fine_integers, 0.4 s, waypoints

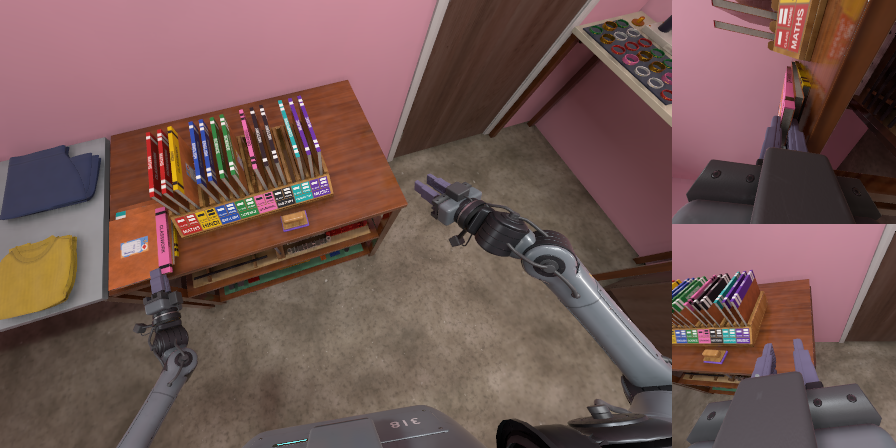R 496 -274 256, 84 33 -43, 37 -93 0, 28. L 419 518 31, 96 29 0, 0 0 -100, 12. Base. Camera 215 -8 789, 36 -5 -93, -14 -99 0
49627,-27378,25642,-24594,-4702,-15507,2766,41928,51848,3136,-13356,9932,-9920,1166,0,0,0

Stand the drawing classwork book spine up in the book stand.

49629,-27374,25645,-24594,-4701,-15507,2766,44730,49812,18452,-14612,7687,-12660,0,-1,22,1
